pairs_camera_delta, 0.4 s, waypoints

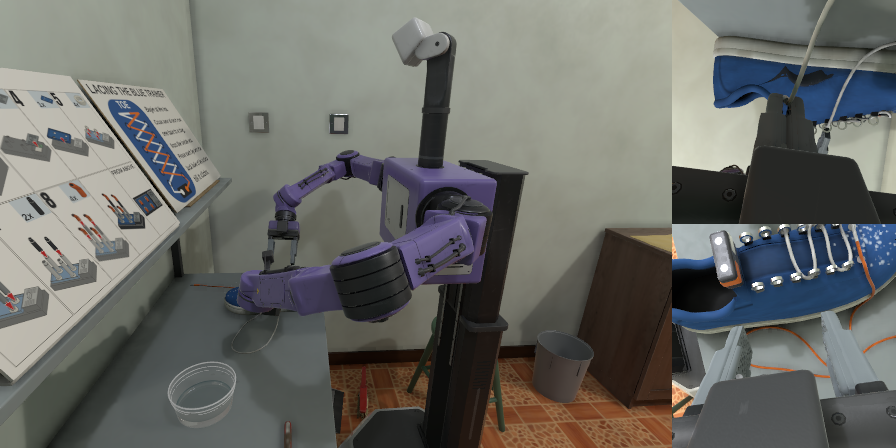R -169 112 1104, -5 94 -34, -100 -4 3, 60. L -137 196 931, 11 28 95, -99 -7 13, 4. Base. Camera 567, 2 -95 -31

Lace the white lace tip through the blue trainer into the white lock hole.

R: position x=+0 y=+0 z=+0 | L: position x=-32 y=-66 z=+24 rotation rx=-3.2 ry=+0.9 rz=-1.2 grip=-4 | base forward=+0 left=+0 turn_left=+0.0
